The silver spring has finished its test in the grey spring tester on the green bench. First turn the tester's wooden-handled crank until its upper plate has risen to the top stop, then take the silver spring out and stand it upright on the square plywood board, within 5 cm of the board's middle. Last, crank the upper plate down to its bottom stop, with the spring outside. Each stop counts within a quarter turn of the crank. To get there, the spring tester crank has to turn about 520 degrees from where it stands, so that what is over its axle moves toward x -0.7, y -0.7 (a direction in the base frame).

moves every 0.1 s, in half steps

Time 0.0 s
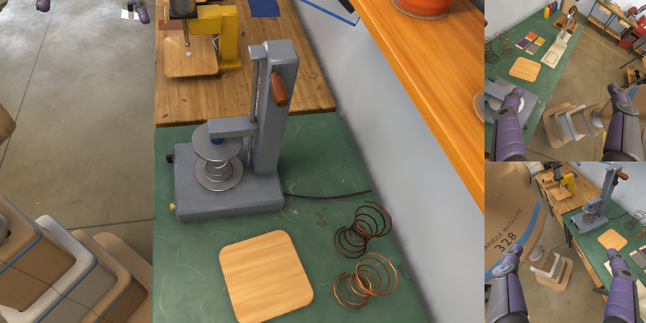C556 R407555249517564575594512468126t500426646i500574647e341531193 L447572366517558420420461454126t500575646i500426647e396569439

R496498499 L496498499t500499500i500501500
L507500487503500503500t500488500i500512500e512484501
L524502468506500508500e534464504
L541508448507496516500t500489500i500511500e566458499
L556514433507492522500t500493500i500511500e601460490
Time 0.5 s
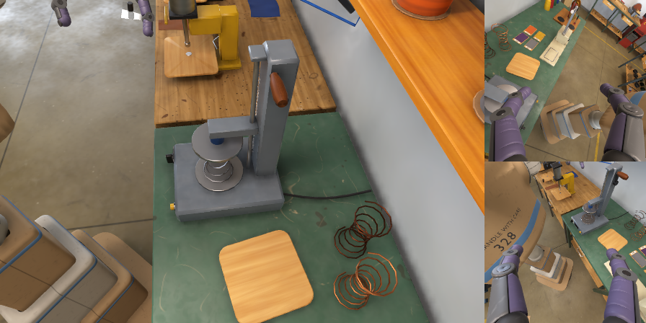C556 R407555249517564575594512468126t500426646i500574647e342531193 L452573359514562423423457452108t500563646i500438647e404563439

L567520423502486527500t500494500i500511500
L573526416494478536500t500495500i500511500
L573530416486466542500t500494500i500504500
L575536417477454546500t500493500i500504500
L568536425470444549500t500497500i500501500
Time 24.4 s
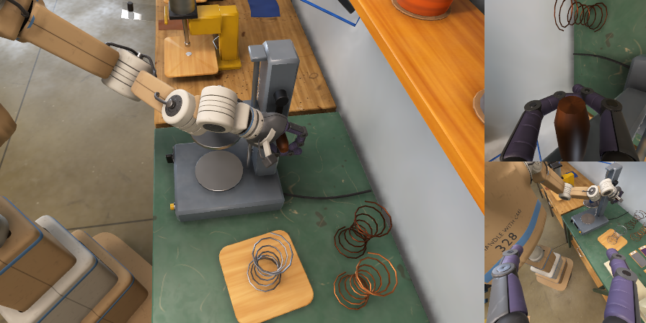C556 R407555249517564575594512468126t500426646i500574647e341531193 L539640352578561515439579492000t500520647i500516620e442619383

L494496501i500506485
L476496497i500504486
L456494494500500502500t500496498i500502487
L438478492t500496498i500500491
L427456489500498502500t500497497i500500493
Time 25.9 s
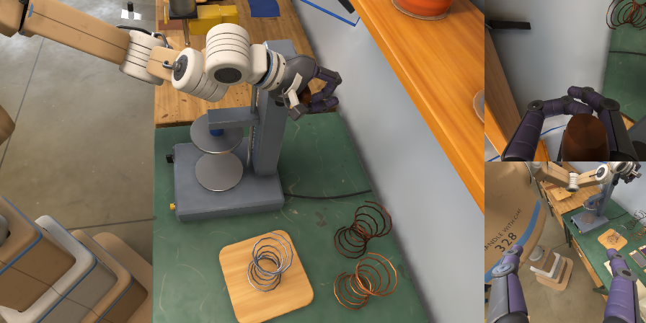C556 R407555248517564575594512468126t500426646i500574647e341531193 L551605354586548517452588492000t500512640i500520600e455608379

L545610508501502506500i500502498e481532459
L510620502500502508500t500495497e474534480
L469616499498500510500t500492496e464538498
L432606493497500512500t500493497i500501497
L398572487500500510500i500501496
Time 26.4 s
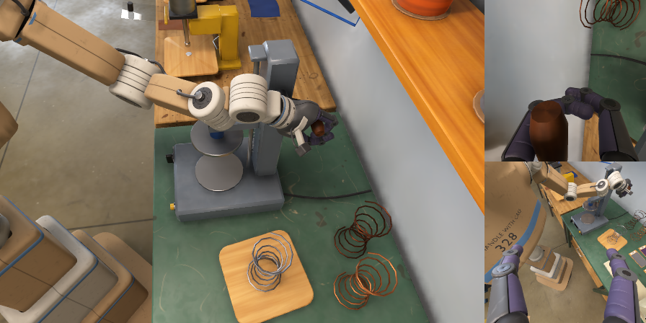C556 R408555249517564575594512468126t500426646i500574647e341531193 L553635354581557515443582491000t500507636i500521599e446617375

L381538483500500510500t500499501i500502495
L377496480499500506500i500502494
L384456477499500504500t500500501i500503494
L404420482500500502500
L434388491500500498500
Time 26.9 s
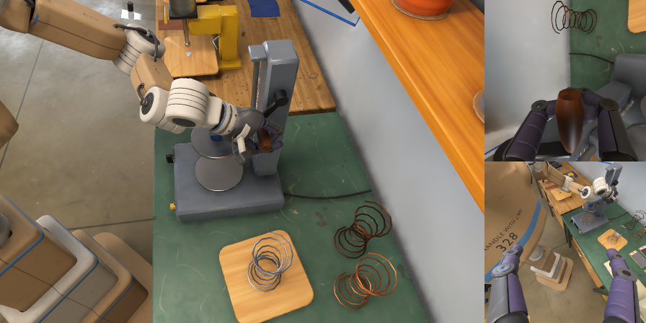C556 R407555249517564575594512468126t500426646i500574647e341531193 L525632349578561514439579491000t500507637i500525596e448608395

L480374499502498492500i500496498
L518378502502498490500i500494499
L558392507501500488500i500491499
L586418511501500488500t500499498i500492499
L607456516500500490500t500498497i500495501
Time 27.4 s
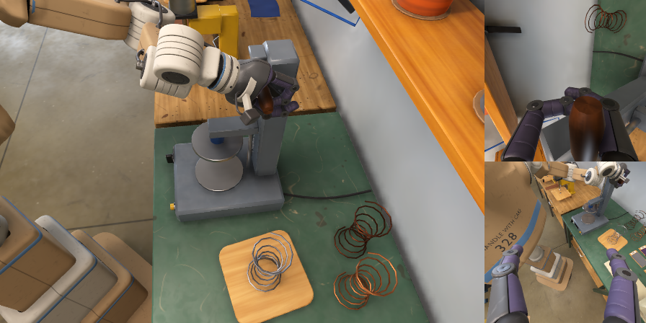C556 R406555249517564575594512468126t500426646i500574647e341531193 L533604351584552516449586492000t500507637i500517595e456599394

L619494519502500492500t500499497i500502502
L606540520t500499498i500505502e484556400
L582572517t500499497i500506501e484538427
L545608510501500504500t500499497
L509618504500500508500t500500502
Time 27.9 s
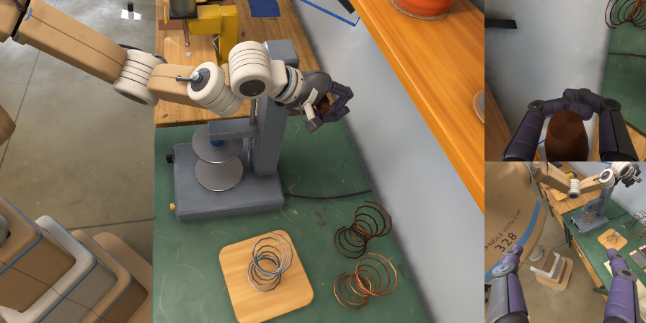C556 R407555248517564575594512468126t500426646i500574647e341531193 L557616354584551516449586493000t500505632i500521598e452612371

L471614500498500510500
L434604493497500512500t500500501i500501499
L400570487500500508500i500502498
L381536483500500508500i500503497
L379494480501500506500
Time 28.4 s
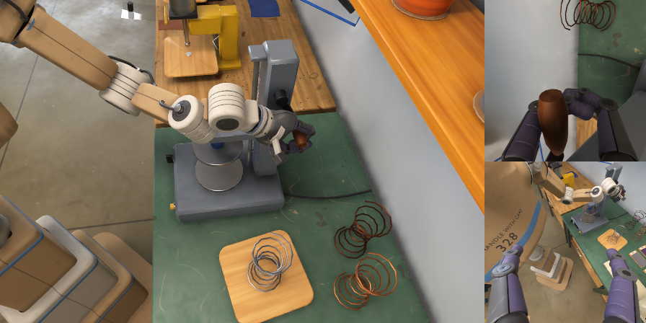C556 R407555249517564575594512468126t500426646i500574647e341531193 L541640352578561515440579491000t500505633i500521599e440622376

L386456476499500504500i500504494e546428611
L402420482i500502493
L433392497500498498500i500499491
L475376502502498492500t500500501i500495493
L514378503502500490500i500493495
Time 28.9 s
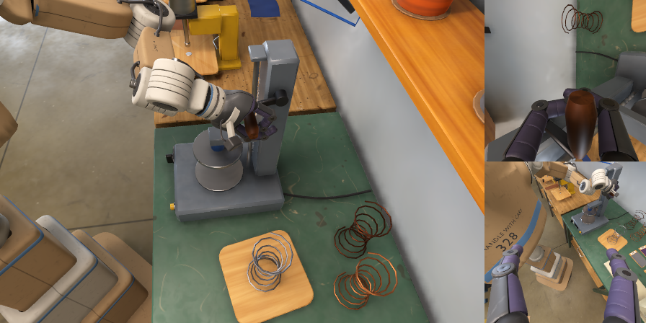C556 R407555249517564575594512468126t500426646i500574647e341531193 L522620349580558515442581492000t500505634i500524596e454597399

L552394508500500490500i500491497
L582416511501500488500t500499499i500491498
L606452514501500488500t500498497i500495502
L618488521502498490500i500501506
L604538522t500498497i500506505
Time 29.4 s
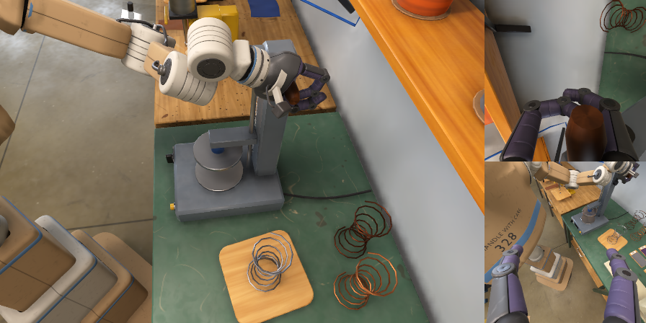C556 R407555249517564575594512468126t500426646i500574647e342531193 L546603352586549516452587493000t500505632i500515596e456606381

L584574517502498500500t500498497i500506502
L547608511501500506500t500499498
L511618505498500508500t500502503
L473612500498500510500t500502505i500501499
L438604494497500512500t500501502i500502498
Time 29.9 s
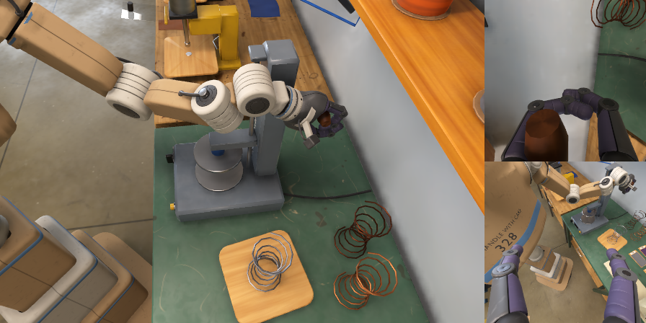C556 R407555248517564575594512468126t500426646i500574647e341531193 L558626354582554516446584492000t500504632i500520599e448616366

L416570491499500506500i500503497
L414538489501500504500t500500499i500504496
L423518488501500504500i500504496
L439506490499500504500t500500501
L457500492t500500501
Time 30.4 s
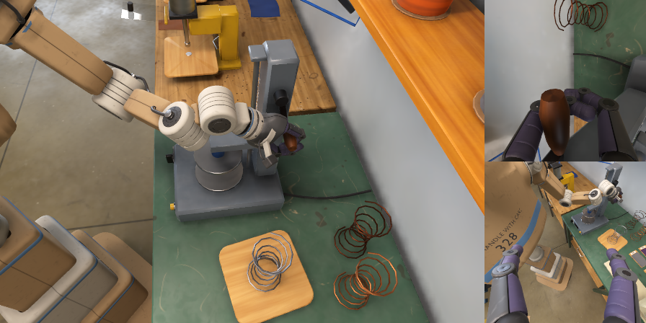C556 R407555249517564575594512468126t500426646i500574647e341531193 L538641352578561515439579491000t500505633i500523597e438624372

L468494495500500500500i500501499
L476492497500500500500t500500501i500499500
Li500498500
Li500497500
Lt500501501i500497499
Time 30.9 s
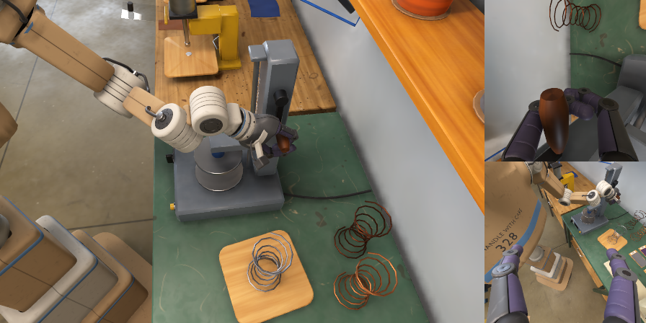C556 R407555249517564575594512468126t500426646i500574647e341531193 L535641351577562515438578491000t500505634i500521598e438623375

L495490497t500513508i500481529
L510490492t500550512i500399542
L524490483t500549512i500393534
L525492461t500544503i500427517
L519492435t500521498i500479497
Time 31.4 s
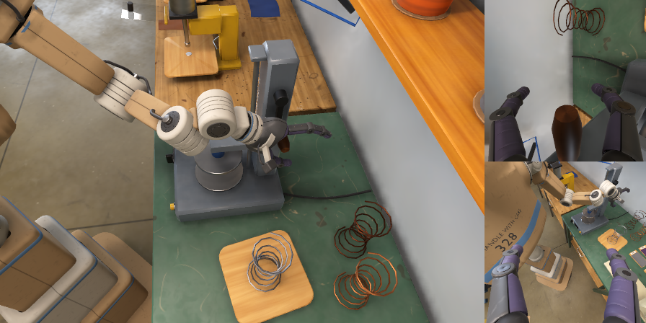C556 R407555249517564575594512468126t500426646i500574647e341531193 L539640347577562515439578491111t500554648i500427644e441622369

L502484420t500511498i500507502
L481474420t500505499
L465464439
L454456459e547452501
L450454466e566428517
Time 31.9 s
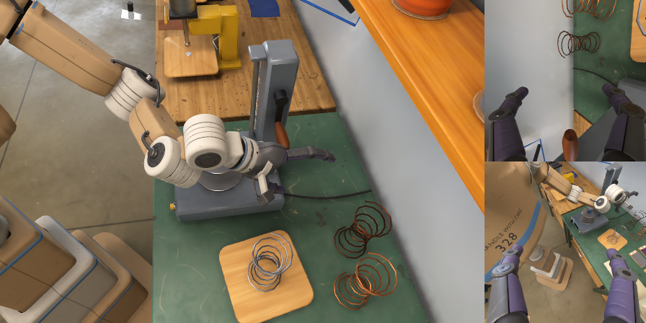C556 R407555248517564575594512468126t500426646i500574647e341531193 L536635329578561515439579491116t500566646i500433646e452612363

L454458475e570410526
L456464486e559412530
L457470490i500501500e535436525
L463474491e517462514
L475480494e507484504
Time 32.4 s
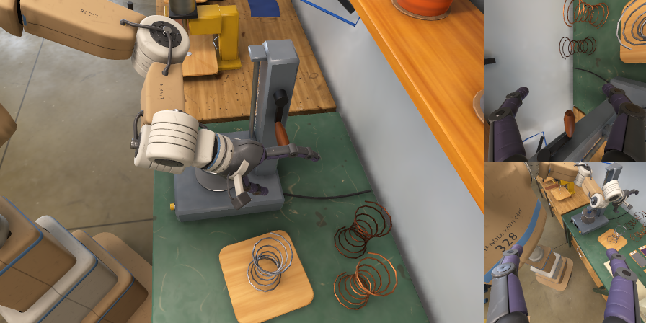C556 R407555249517564575594512468126t500426646i500574647e341531193 L525625324578561515440579491115t500566646i500434646e465592371

hold
hold
hold
hold
hold
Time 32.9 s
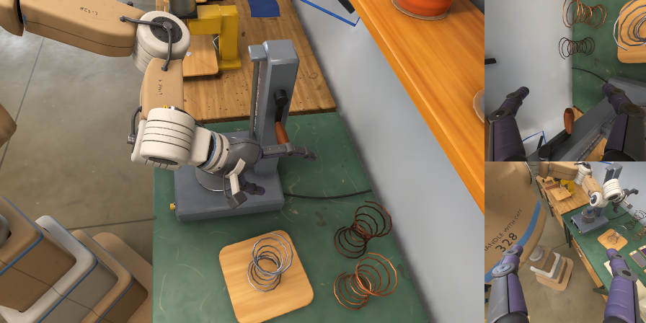C556 R407555249517564575594512468126t500426646i500574647e341531193 L524624323577562515439579491115t500566646i500435646e466591371

L493496503
hold
hold
hold
hold
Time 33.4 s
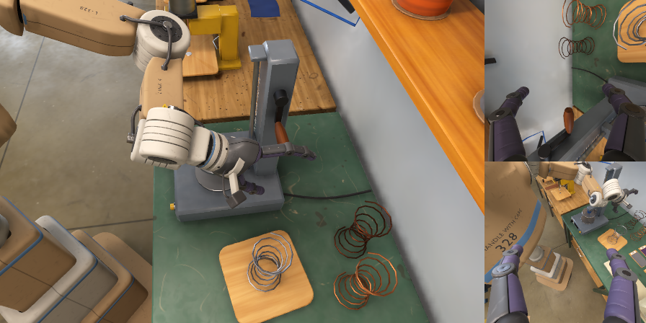C556 R407555249517564575594512468126t500426646i500574647e341531193 L523624323577562515439579491115t500566646i500435646e466591371

hold
hold
hold
hold
hold
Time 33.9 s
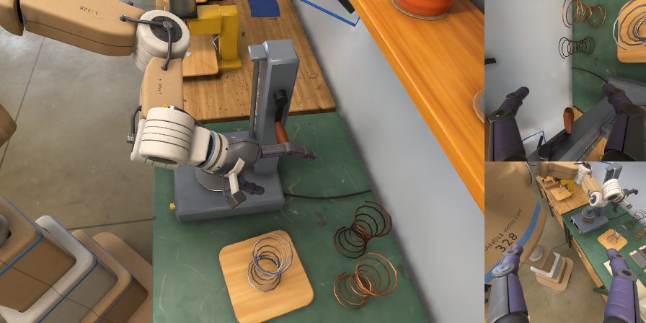C556 R407555249517564575594512468126t500426646i500574647e341531193 L523624323577562515439579491115t500566646i500435646e466591371

done
